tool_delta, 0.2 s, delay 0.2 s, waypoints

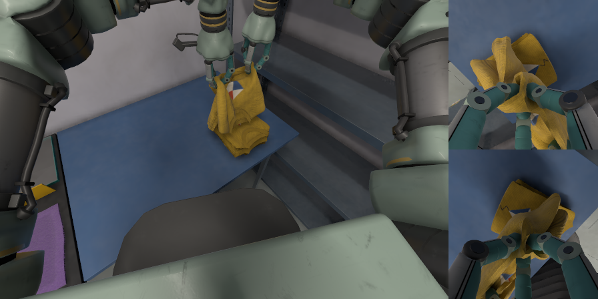R 87 290 540, -10 99 4, 58 9 -81, 5, tips 0 -9 146, 7 8 147, -11 6 147. L -22 291 462, 1 99 12, -58 -9 81, 6, tips 0 10 147, 7 -6 147, -12 -7 147. Base. Head -12 54. Camera 551, 0 82 58, 100 0 0

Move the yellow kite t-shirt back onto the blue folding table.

R487522455500501515525t500527482i469479472m532482473 L506495455502499514524t500473482i469519471m533519473 B500500500 E499500
